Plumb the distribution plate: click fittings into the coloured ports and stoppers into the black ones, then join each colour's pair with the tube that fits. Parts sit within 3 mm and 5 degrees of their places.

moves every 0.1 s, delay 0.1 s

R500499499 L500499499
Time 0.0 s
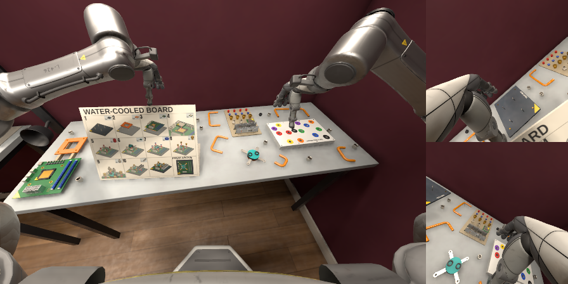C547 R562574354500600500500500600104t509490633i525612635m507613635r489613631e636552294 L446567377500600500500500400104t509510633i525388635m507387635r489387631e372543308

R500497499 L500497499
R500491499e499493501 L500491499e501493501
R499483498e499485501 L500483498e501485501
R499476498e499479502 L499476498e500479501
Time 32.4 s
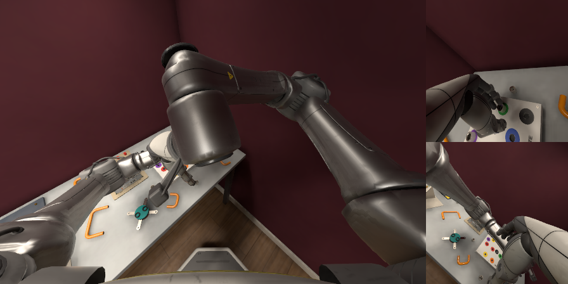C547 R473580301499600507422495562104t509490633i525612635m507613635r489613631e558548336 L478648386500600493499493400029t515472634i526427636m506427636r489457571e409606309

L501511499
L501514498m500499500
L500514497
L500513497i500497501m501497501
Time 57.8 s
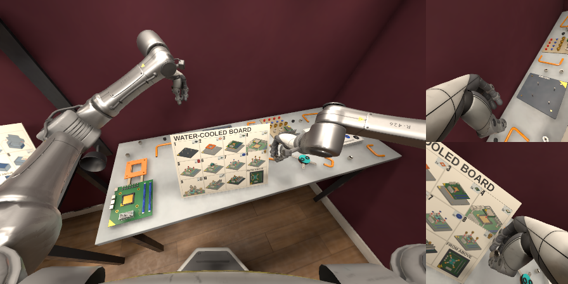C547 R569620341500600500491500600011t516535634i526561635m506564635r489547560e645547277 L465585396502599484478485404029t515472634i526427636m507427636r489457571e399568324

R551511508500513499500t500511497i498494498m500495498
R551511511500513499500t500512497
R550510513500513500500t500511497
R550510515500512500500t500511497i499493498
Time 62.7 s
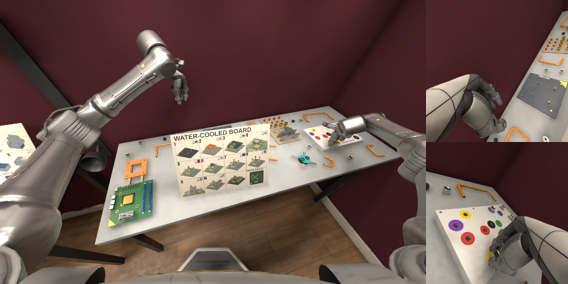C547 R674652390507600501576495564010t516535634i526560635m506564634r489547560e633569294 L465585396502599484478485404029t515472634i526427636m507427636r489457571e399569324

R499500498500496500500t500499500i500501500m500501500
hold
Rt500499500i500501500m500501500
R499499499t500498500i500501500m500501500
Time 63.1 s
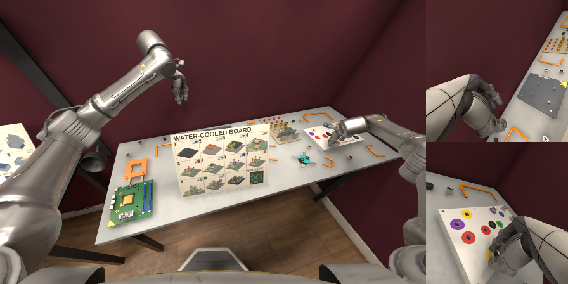C547 R674653390506600501574495567012t516534634i526562636m506565635r489547560e634570293 L465585396502599484478485404029t515472634i526427636m507427636r489457571e399569324

Rt499496500i500503500m500504500
R499498499t499492500i500510499m500507500r500498504
R499495498t498490500i499510500r500499505
R499490498500502504500t499491500r500499506
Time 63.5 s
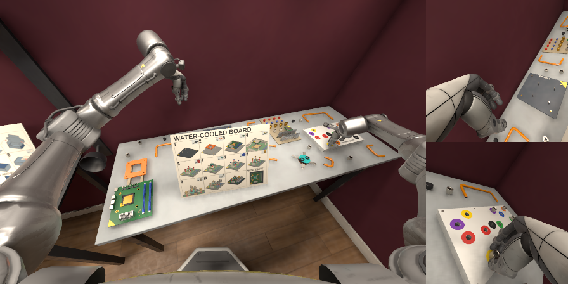C547 R674652390506600501574495567024t515529634i526569635m506571635r489546562e634569293 L465585396502599484478485404029t515472634i526427636m507427636r489457571e399568324

R498485498499504507500t500498500m500502500r500499506
R493485493497503508500t500503500
R489489489496501507500t501504500r500499504
R490495490497500504500r500499502
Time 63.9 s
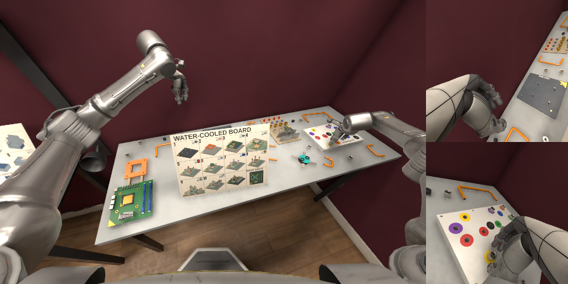C547 R673648389498600498576502564032t514525634i525573636m506573635r489544569e634568292 L464585396502599484478485404029t515472634i526427636m507427636r489457571e398568324

R493500494
R497505497
R498508498
R498510498
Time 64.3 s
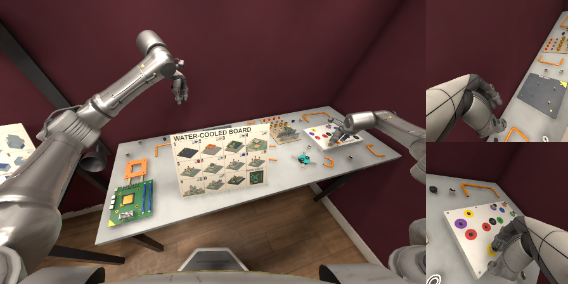C547 R670649387495600496576507564029t515528634i525572635m506573635r489544571e636567291 L464585396502599484478485404029t515472634i526427636m507427636r489457571e399568324

R499514498m501501501
R498514498
Ri501503501
R497513497
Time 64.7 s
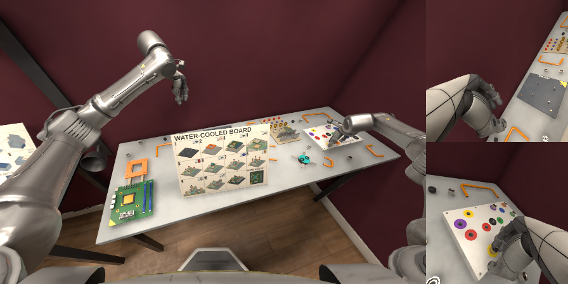C547 R671649388496600498577505564027t515528634i525571634m507572634r489544571e636568293 L465585396502599484478485404029t515472634i526427636m507427636r489457571e400569325

Ri501504502m500502502
R497511497i501505502m500503502 L501501501500501500500
R497502497i501506502 L502507504500504499500
R496491497497500501500m500504502 L503516508500508498500t500502500i500498500m500499500
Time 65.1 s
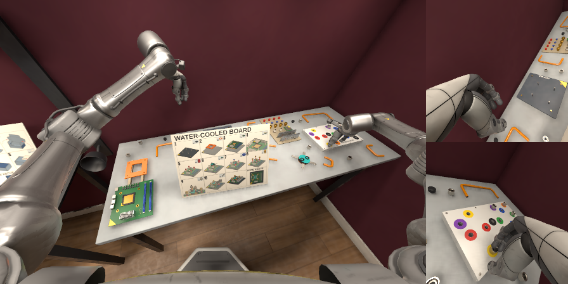C547 R671649388496600498577505564028t515528634i525571635m507572635r489544571e636568292 L465586397502599484477485404029t515472634i526427636m507427636r489457571e400569325

R494477498498503500500i501505502 L503525511499513497500
R492465499499506499500i500501500m500500501 L502530512499516496500t500501500
R487469498500506499500i500497499m500498499 L501533510500517495500
R485480498500505499500 L502536507501518495500
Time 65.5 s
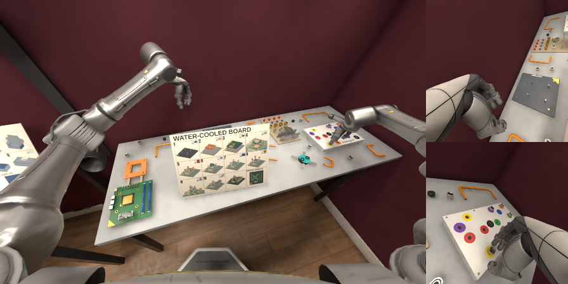C547 R668642386496600496579506561032t515528634i526576637m507575637r489544571e637562289 L466595401503598482461484409032t515473634i526426636m507426636r489457571e400573323

R491491499 L504538501500518496500
L505538494500518496500
Ri499500500 L505537488500518495500
L504535483500517495500
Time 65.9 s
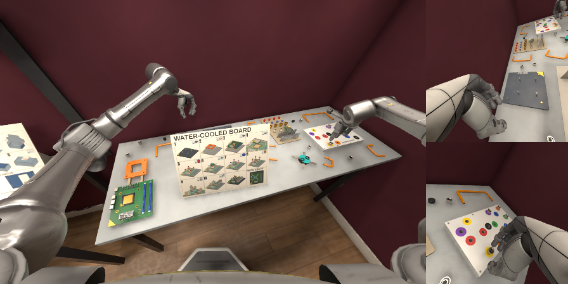C547 R665637387497600496582505557029t515528634i526574635m507573635r489544571e638559290 L468612402504598480437487424032t515473634i526425636m507426636r489457571e402580322

L503532479499517496500
R498498498 L503530475499518496500
L503528473499518495500
L503526471499518495500
